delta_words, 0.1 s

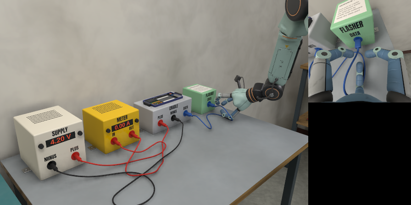R 289 470 1175, -65 52 55, 72 66 23, 30, tips 0 -23 133, 20 11 133, -20 11 133. Base. Camera 514, 0 36 93, 100 0 0

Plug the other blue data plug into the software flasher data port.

R right 2 up 3 near 2 tipaway 5 ccw 6 tipright 7 open 1t500500500i500500500m500500500
